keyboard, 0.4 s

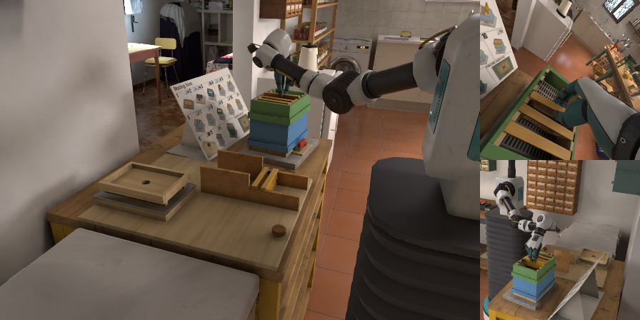R 161 341 1338, 1 100 2, 45 -3 89, 10, tips 14 34 124, 24 58 125, 7 60 125, -10 43 56, -22 42 51. Base. Camera 572, 1 42 91, 100 -1 0

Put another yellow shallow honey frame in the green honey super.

> a3 f5 w3 x10
